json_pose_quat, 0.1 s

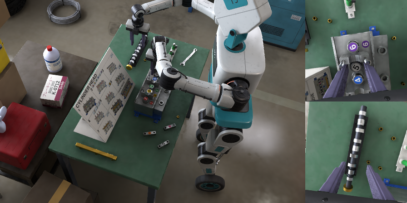R 550 -311 922, 0 0 -100, -98 22 0, 56. L 417 -94 928, 0 0 -100, -97 26 0, 42. Base. Camera 401 1168 2517, 1 -56 -83, -100 -8 4
{"right": {"position": [0.550, -0.311, 0.922], "rotation": [0.002, 0.626, -0.780, -0.001], "gripper": 0.056}, "left": {"position": [0.417, -0.094, 0.928], "rotation": [0.000, 0.608, -0.794, -0.001], "gripper": 0.042}, "base": [0.000, 0.000, 0.000]}

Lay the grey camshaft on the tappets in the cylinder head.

{"right": {"position": [0.550, -0.313, 0.918]}, "left": {"position": [0.417, -0.094, 0.932]}, "base": [0.000, 0.000, 0.001]}
